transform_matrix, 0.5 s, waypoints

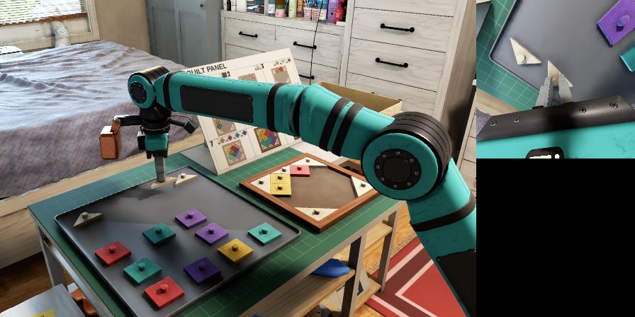R 917 310 917, 0 0 -100, -86 51 0, 13. Camera 92 699 1411, 71 -54 -45, -61 -79 -1
matrix: -0.512 -0.859 0.002 0.917 -0.859 0.512 -0.001 0.310 0.000 -0.002 -1.000 0.917; gripper: 0.013

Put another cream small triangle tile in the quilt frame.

matrix: -0.922 -0.386 0.002 0.819 -0.386 0.922 0.000 0.217 -0.002 0.000 -1.000 0.926; gripper: 0.010
